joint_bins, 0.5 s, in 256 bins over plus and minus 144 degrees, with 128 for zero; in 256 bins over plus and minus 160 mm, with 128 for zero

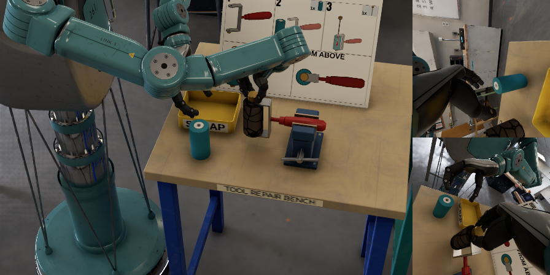R joints 71 18 -56 48 93 -104 -103, 511 -157 169, 1 1 -100, -65 76 0, 20, tips 16 30 124, 24 65 125, 7 64 124. L joints 68 10 -95 105 32 -40 -18, 378 -163 152, 63 -29 -72, 42 91 0, 66, tips 15 -7 125, 21 -87 126, 4 -88 125. Torso joints 398. Base. Camera 494 -1429 1245, -6 72 -69, 100 4 -5

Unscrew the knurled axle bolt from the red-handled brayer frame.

115 143 136 159 120 152 178 80 128 122 129 128 133 129 128 133 129 128 128 128 128 128 128 128 175 128 128 128 128 128 128 128 128 128 128 128 128 128
